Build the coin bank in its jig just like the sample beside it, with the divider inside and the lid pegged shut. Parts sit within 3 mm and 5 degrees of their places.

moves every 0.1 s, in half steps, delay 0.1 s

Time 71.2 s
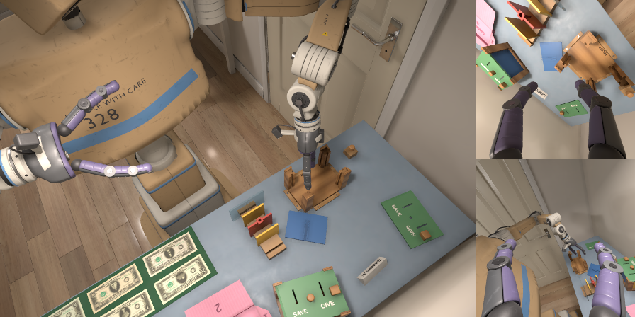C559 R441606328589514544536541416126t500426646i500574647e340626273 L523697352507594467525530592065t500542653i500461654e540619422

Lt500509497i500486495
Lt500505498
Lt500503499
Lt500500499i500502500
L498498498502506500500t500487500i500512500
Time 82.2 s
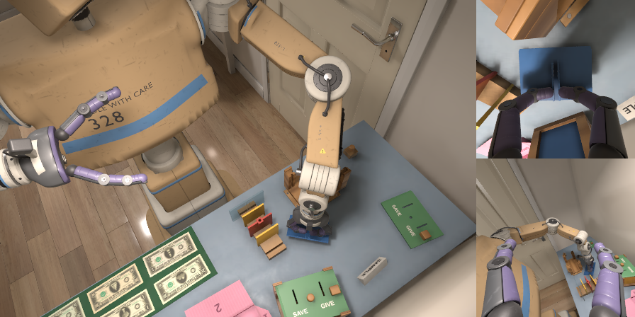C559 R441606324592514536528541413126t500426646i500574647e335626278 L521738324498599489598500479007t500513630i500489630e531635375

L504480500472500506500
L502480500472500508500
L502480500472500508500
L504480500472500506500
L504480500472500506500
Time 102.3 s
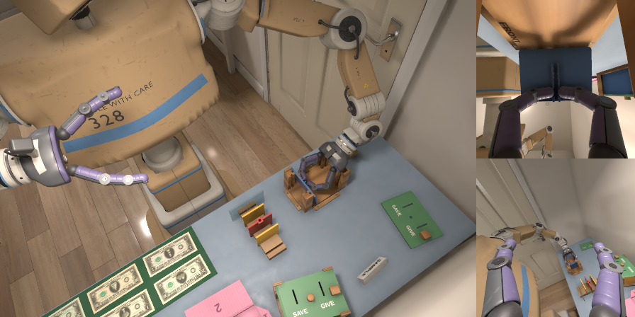C559 R441606324592514536528541413126t500426646i500574647e335626278 L522728359428554457552500415006t500512630i500489631e544641418

L498500502
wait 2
Lt500496498i500507497
Lt500499499i500502499
Lt500501500i500499500
Lt500503500i500497500
Lt500506500i500494500
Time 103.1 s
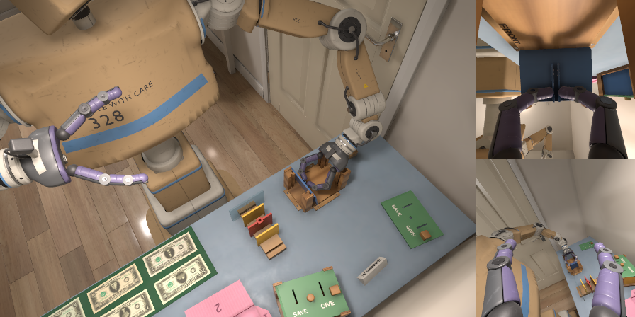C559 R441606324592514536528541413126t500426646i500574647e335626278 L522729359428555457552500415007t500513630i500489631e544641418

Lt500507500i500492500
hold
Lt500502500
hold
hold
hold
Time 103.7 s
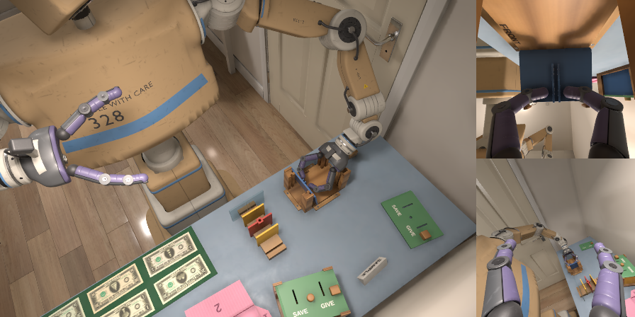C559 R441606324592514536528541413126t500426646i500574647e335626278 L522729359428555457552500415022t500520630i500481631e544641418

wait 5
L506490506
L512482510
L512466510
L508450506500500498500
L502440502504500492500
L492440498510500486500
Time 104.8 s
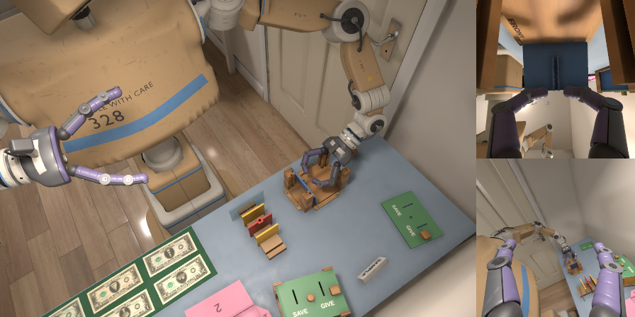C559 R441606324592514536528541413126t500426646i500574647e335626278 L525722361429555456552500415022t500520630i500481631e546636421

L486446496514500478500e510440524
L484452494518500470500
L484460492520502468500
L486468494518502472500
L490476496512500480500
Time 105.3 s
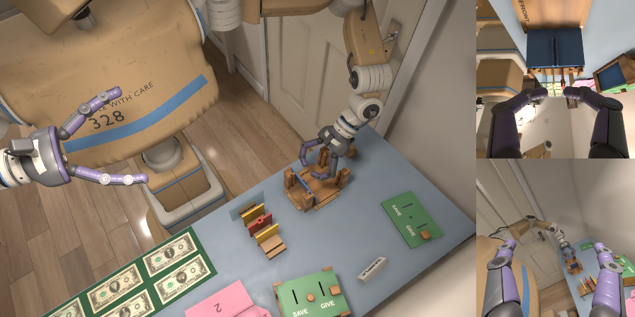C559 R441606324592514536528541413126t500426646i500574647e335626278 L523711360441572463553500415022t500520630i500481631e548622428

L492484498508500488500
L494490498504502494500
L496496500502502498500
hold
hold
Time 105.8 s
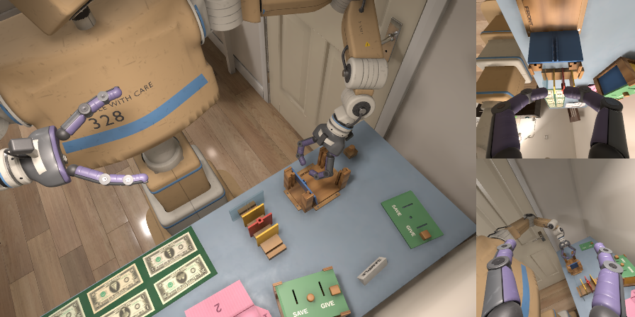C559 R441606324592514536528541413126t500426646i500574647e336626278 L522707359451582470552500415022t500520630i500481631e548619427

hold
Lt500502502i500498502
Lt500510509i500487510
L498496500t500530517i500467517
Lt500547514i500457514
Li500462506
hold
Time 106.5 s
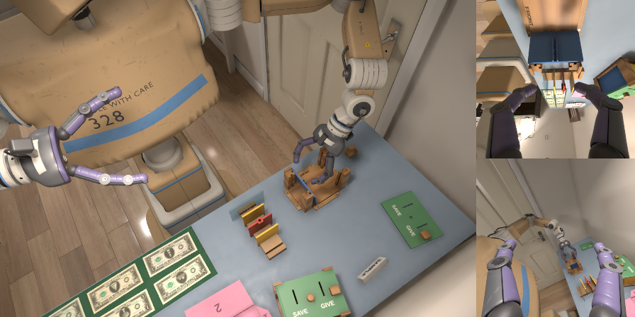C559 R441606324592514536528541413126t500426646i500574647e335626278 L522707359451582470552500415078t500548647i500453647e548619427

Lt500511498i500486498
hold
hold
hold
L498496502500506498500t500488500i500512500
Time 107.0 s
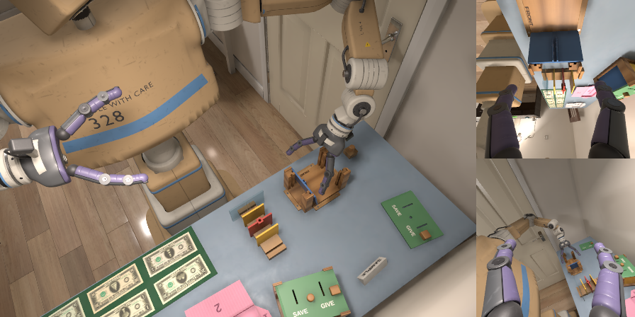C559 R441606324592514536528541413126t500426646i500574647e335626278 L522707359451582470552500415126t500574646i500426646e548619427

L498496500502512498500
L496496498504520496500t500489500i500511500
L496498498506526494500t500493499i500511499
L496496496508532492500t500494500i500511500
L496496496508534492500t500495500i500512500
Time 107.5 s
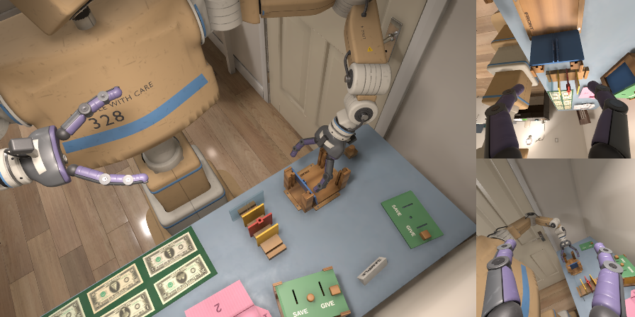C559 R441606324592514536528541413126t500426646i500574647e335626278 L522708359450584479540501408104t500561647i500440647e549618421

L494496496506538490500t500494500i500512500
L494496498506536490500t500493500i500512500
L496496498506536490500t500492500i500512500
L496496498506536490500t500492500i500512500
L494496498506536490500t500492500i500512500
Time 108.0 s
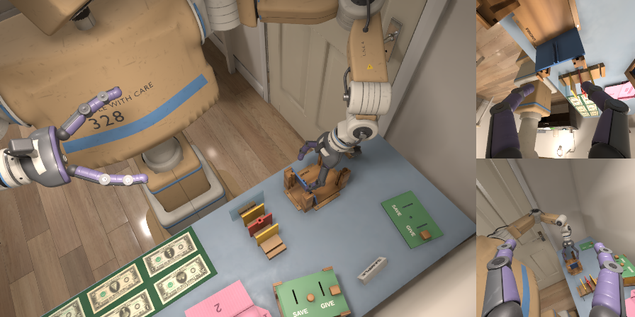C559 R441606324592514536528541413126t500426646i500574647e335626278 L521707358453588500509505401076t500550646i500458647e548615406

L494496498504536490500t500492500i500512500
L496498498504536490500t500492500i500512500
L496498500502536488500t500489500i500512500
L494498500502536488500t500488500i500511500
L494496500502536488500t500488500i500505500
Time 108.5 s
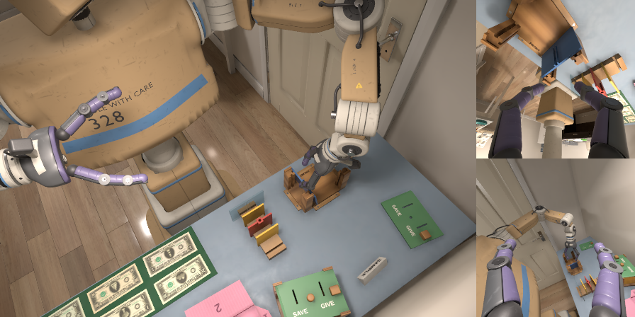C559 R441606324592514536528541413126t500426646i500574647e335626278 L521708358465592517477509403046t500538646i500475647e544612392

L494496498500536488500t500487500i500505500
L494496500500536488500t500493500i500502500
L494498500500536488500t500494498i500511497
L494498500498536488500t500495500i500501500
L496498500498536490500t500492498i500509497
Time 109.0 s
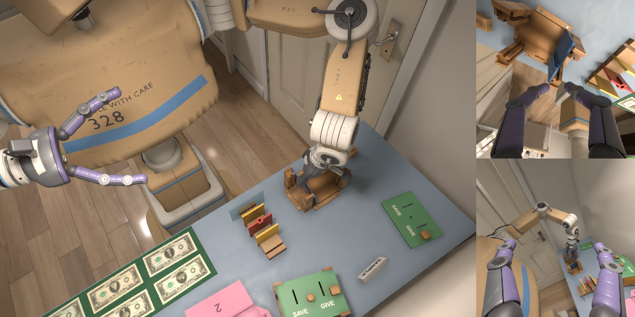C559 R441606324592514536528541413126t500426646i500574647e335626278 L520707358482595526448514416022t500522646i500484646e539608383

L496496502498536490500t500497500i500496501
L494498500498534488500
L494500500496534488500
L494504502494532490500t500501501
L496510502496530492500
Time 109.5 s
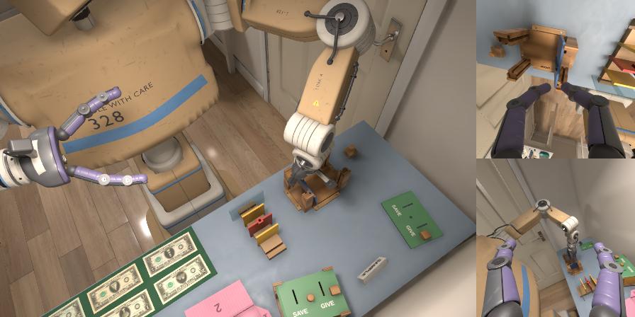C559 R441606324592514536528541413126t500426646i500574647e335626278 L520708357501596527425519436016t500517645i500484646e535606377

L498518502498522494500
L498524502498512498500
L498524502
L500524504
L500522502
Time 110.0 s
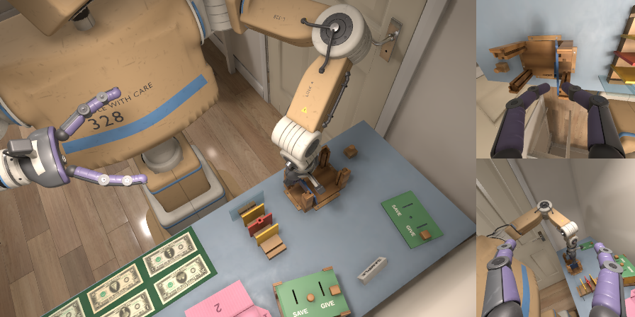C559 R441606324592514536528541413126t500426646i500574647e335626278 L519713357509597524416520449018t500518646i500483646e533609374

L500520502e502524498
Le502516500
L498502504
hold
hold
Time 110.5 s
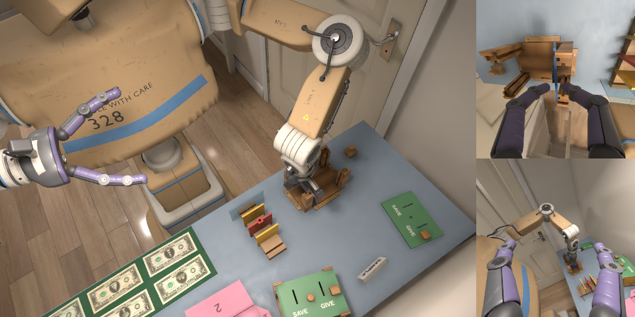C559 R441606324592514536528541413126t500426646i500574647e335626278 L520717357509597524417520449018t500518646i500483646e533613374

hold
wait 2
L502502502504500500500
L504510502506498502500
L506518504508498504500
L506524506506500504500
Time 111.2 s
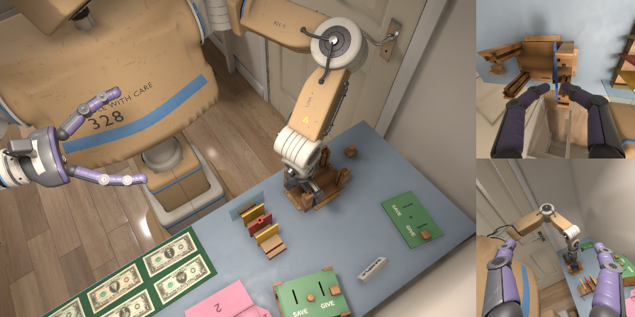C559 R441606324592514536528541413126t500426646i500574647e335626278 L520718357508596526417521449018t500518646i500483646e533614373

L506522504504500502500
L504518504e498524500
hold
hold
hold
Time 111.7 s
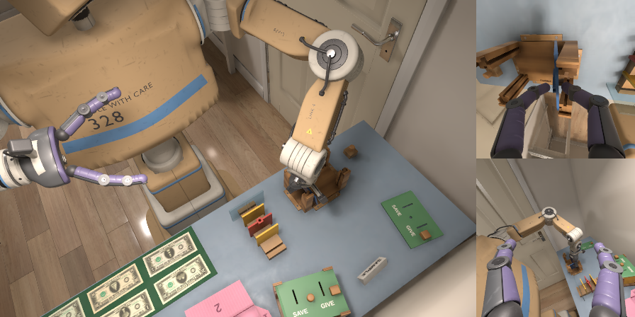C559 R441606324592514536528541413126t500426646i500574647e335626278 L521724358506595530417521449018t500518646i500483646e532619372

Lt500495500i500504500
hold
Lt500494500i500504500
Lt500495500i500504500
Lt500495500i500504500
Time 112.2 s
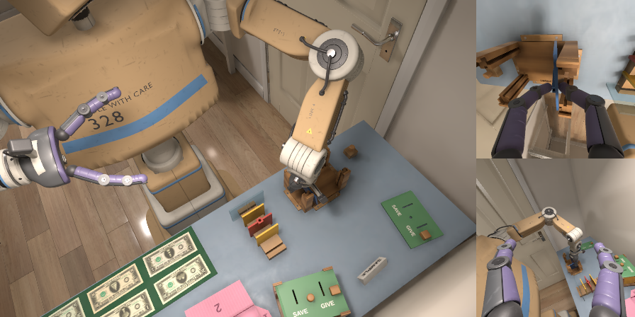C559 R441606324592514536528541413126t500426646i500574647e335626278 L521724358506595530417521449009t500512646i500487646e532619372

Lt500499500i500501500
Lt500492496i500513494
Lt500484491i500525487
Lt500478487i500532481
Li500530482
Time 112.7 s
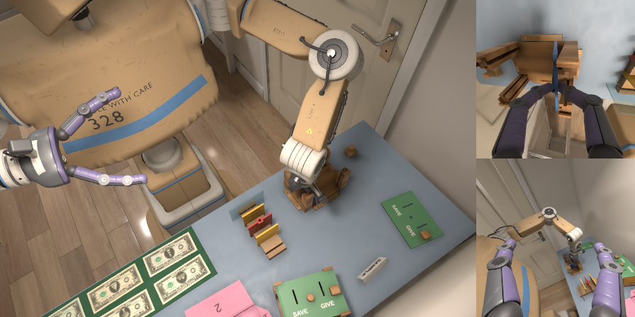C559 R441606324592514536528541413126t500426646i500574647e335626278 L521724358506595530417521449004t500509645i500489646e532619372

Lt500480489i500531482
hold
hold
L504484506498500504500
L510464510494498506500
L514438512492496510500
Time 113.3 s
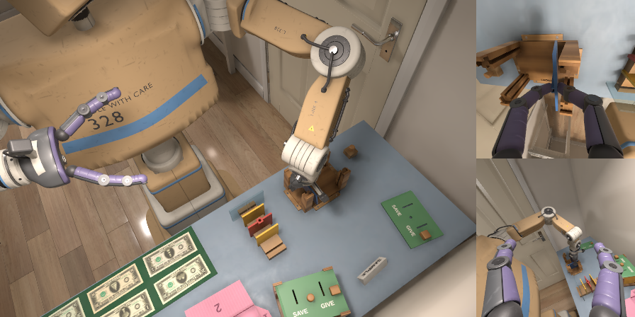C559 R441606324592514536528541413126t500426646i500574647e335626278 L522722358504596529416519449003t500508645i500489646e533618373

L514416512490496514500
L512398510490496518500
L510398510490492518500
L510418510488474518500
L510452510486456516500
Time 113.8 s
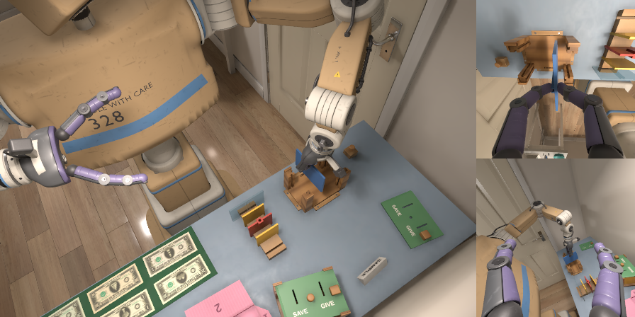C559 R441606324592514536528541413126t500426646i500574647e335626278 L525699360490598518418503443003t500508645i500489646e542604390

L512478510486444514500
L512494510488440512500
L510500510486438510500
L508500510486440508500
L508500512484440506500
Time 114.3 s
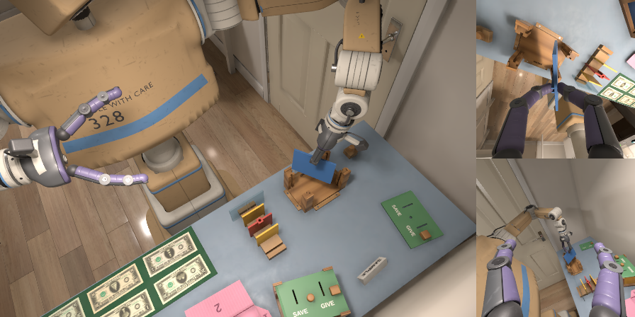C559 R441606324592514536528541413126t500426646i500574647e335626278 L528696362476597499453487413003t500508645i500489646e548606412

L508500510484440504500
L506500510482440502500
L506500510482440500500
L506500510484440498500
L504502508484440498500
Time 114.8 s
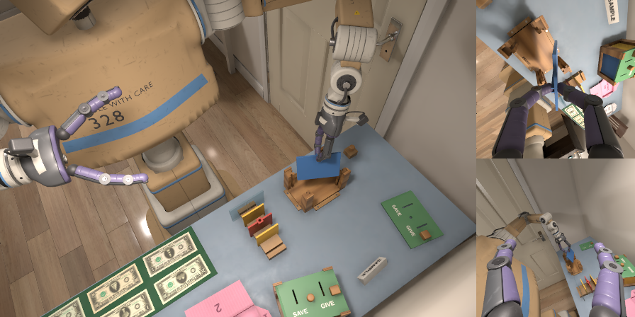C559 R441606324592514536528540413126t500426646i500574647e335626278 L531696364482593469511471405003t500508645i500489646e547613435

L504504508484444496500
L502506508486452496500
L500512504490466496500
L500516502496482498500
L500510500
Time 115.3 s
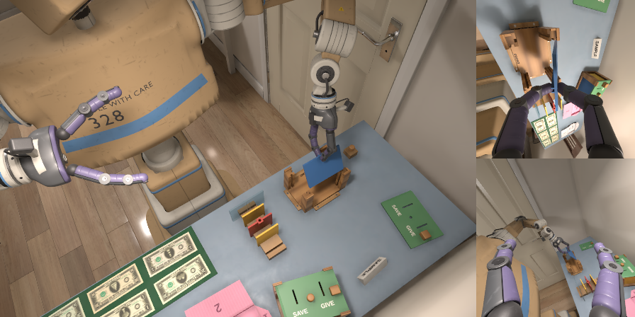C559 R441606324592514536528540413126t500426646i500574647e336626278 L532699365501589455547460421003t500508645i500489646e543617446

L498502502
L496498502
hold
hold
hold
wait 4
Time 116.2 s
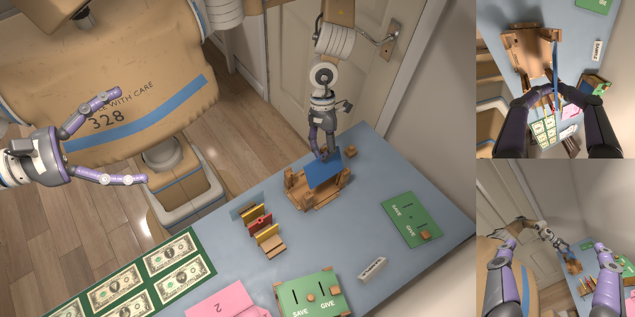C559 R441606324592514536528541413126t500426646i500574647e336626278 L532700365502589455548460422003t500508645i500489646e544618446

hold
L500506496502498502500
L500514490504498502500
L500514490
L502510494
L500506498
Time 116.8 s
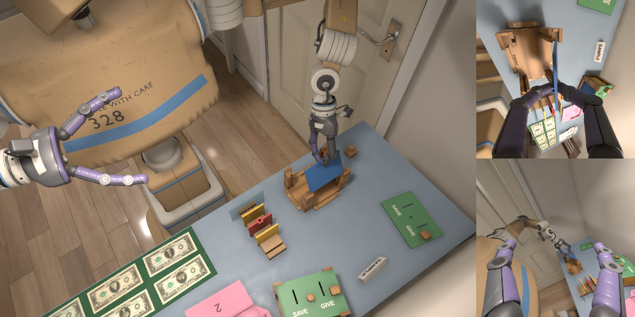C559 R441606324592514536528541413126t500426646i500574647e336626278 L533703363501590457549462421003t500508645i500489646e545618442

L500504500500500500500
hold
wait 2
L496496502
hold
L496496504
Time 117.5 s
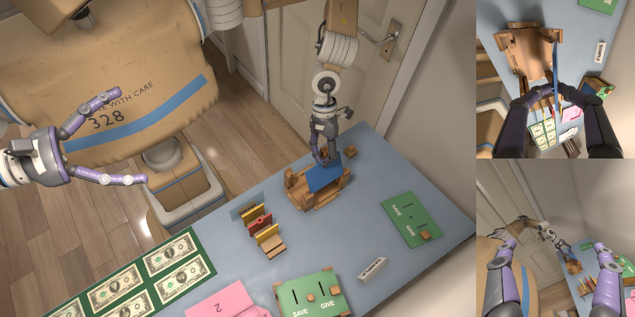C559 R441606324592514536528541413126t500426646i500574647e335626278 L533704363501590457549462421003t500508645i500489646e545618441

L494498506
L494500508502500502500
L496500504504500504500
L504496492514500510500
Re502502500 L510492480526500516500e519474418
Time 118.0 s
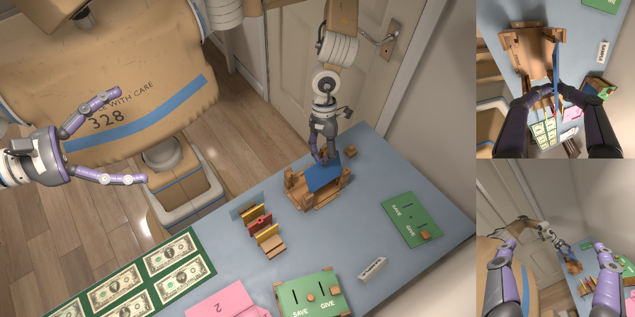C559 R441606324592514536528540413126t500426646i500574647e335626278 L533705364499591459550465421003t500508645i500489646e545618442

L516492472534500518500
L516494472534500518500
L514500474532500518500
L514502476528500518500
L508502484518500510500
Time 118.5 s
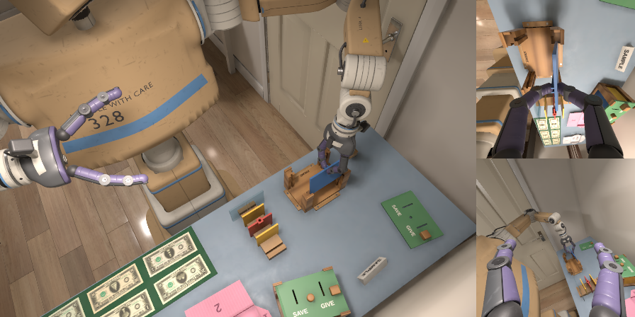C559 R441606324592514536528541413126t500426646i500574647e336626278 L536704358484597483553494415003t500508645i500489646e549612418

hold
hold
hold
L498510502t500481490i500531481
L498526500
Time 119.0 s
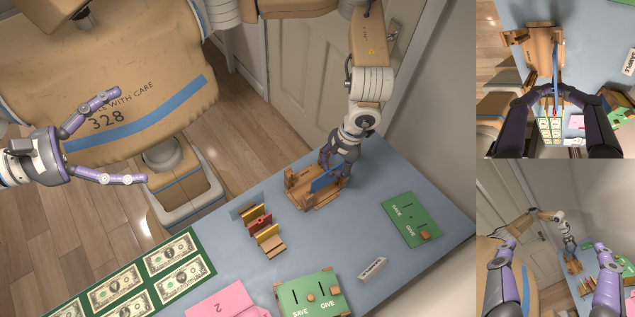C559 R441606324592514536528540413126t500426646i500574647e336626278 L537705356480598491553503415003t500508645i500489646e548611411

L498546500
L498558502
L500560502
L498552502
L498538500
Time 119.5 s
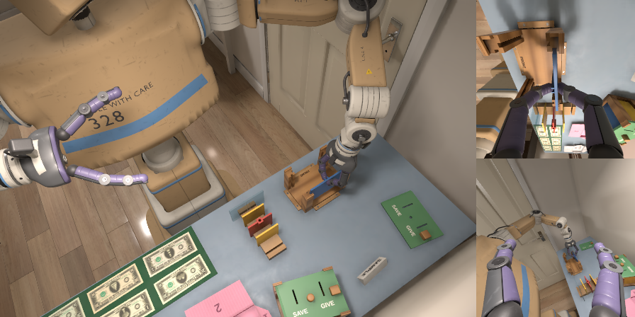C559 R441606324592514536528541413126t500426646i500574647e336626278 L537719356480598492552504415003t500509645i500489646e548618407

L500524500
L500510500
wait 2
Lt500486493i500524487
Lt500495498i500509497
Lt500501500i500499500
Lt500503500i500497500
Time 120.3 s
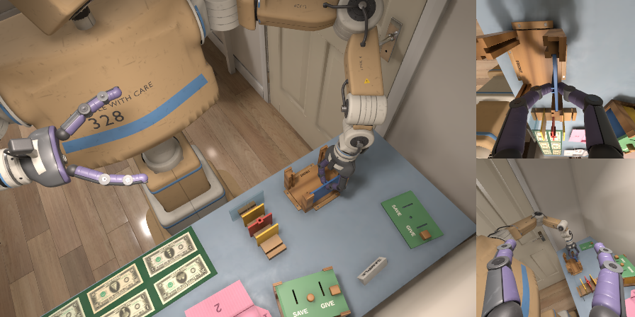C559 R441606324592514536528541413126t500426646i500574647e336626278 L538724356480598491553503415004t500509645i500488646e547621405

Lt500505500i500496500
hold
Lt500502500
Lt500503500
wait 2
Lt500502500
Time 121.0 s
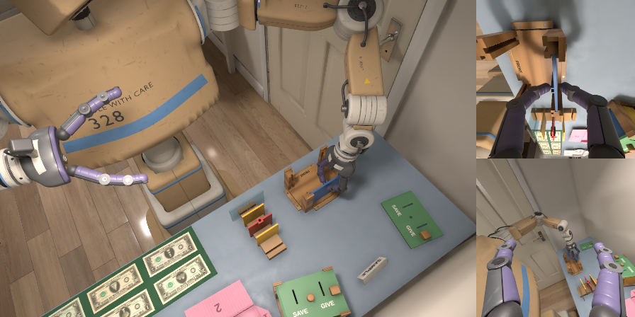C559 R441606324592514536528541413126t500426646i500574647e336626278 L538724356480598491553503415015t500515645i500484646e547621405

Li500499500
hold
L498494500
L498480502t500495499i500508498
L496464500t500497500i500502500
L488444494t500494498i500510497
L474434484498500502500t500502501i500499501e502464498
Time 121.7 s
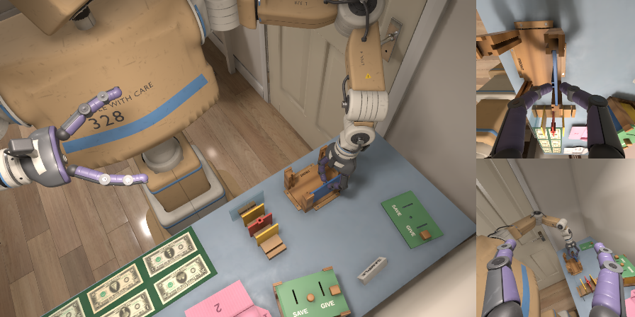C559 R441606324592514536528541413126t500426646i500574647e336626278 L537719355480598491553503415011t500514645i500487646e548620406

L450452466t500495498i500509497
L426478448496500504500t500502502i500496502
L414496439496500504500t500501501
L412500437496500504500
L414500439496500504500
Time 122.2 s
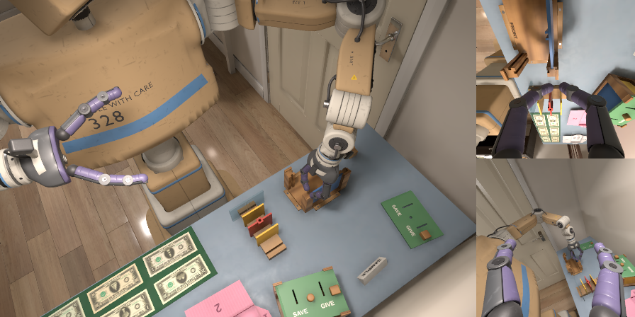C559 R441606324592514536528541413126t500426646i500574647e336626278 L521712343478597488553502415010t500514646i500488646e546616400

L414500441494500504500
L414500441494500504500
L418502441494500504500e464508430
L428512448e462514436
L442522460496500502500
